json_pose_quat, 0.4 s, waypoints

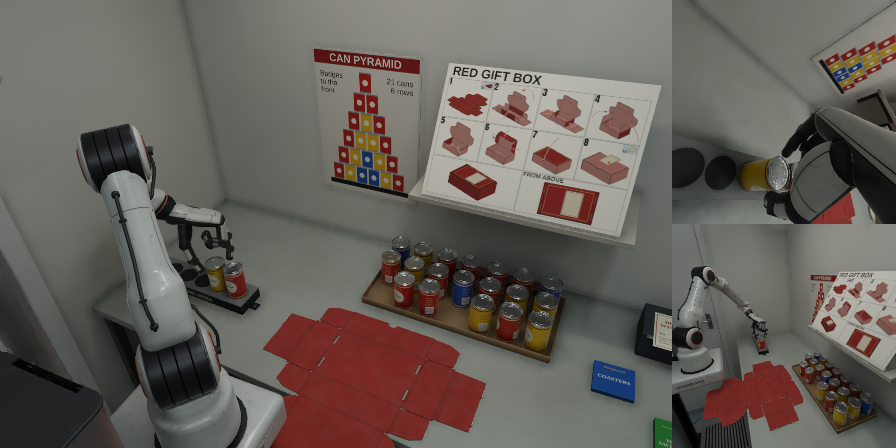R 501 296 128, -17 -27 -95, 88 -48 -2, 40, tips 21 24 176, 21 109 178, 9 62 95, -14 59 84, -31 57 76. Base. Camera -332 -517 1011, 72 38 -58, 42 -90 -6
{"arm": {"position": [0.501, 0.296, 0.128], "rotation": [0.076, 0.849, 0.503, -0.144], "gripper": 0.040, "thumb": [0.021, 0.024, 0.176], "index": [0.021, 0.109, 0.178], "middle": [0.009, 0.062, 0.095], "ring": [-0.014, 0.059, 0.084], "little": [-0.031, 0.057, 0.076]}, "base": [0.000, 0.000, 0.000]}

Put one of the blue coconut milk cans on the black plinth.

{"arm": {"position": [0.505, 0.253, 0.176], "rotation": [0.058, 0.860, 0.495, -0.107], "gripper": 0.042, "thumb": [0.021, 0.022, 0.176], "index": [0.021, 0.110, 0.178], "middle": [0.009, 0.062, 0.105], "ring": [-0.014, 0.058, 0.092], "little": [-0.031, 0.057, 0.082]}}
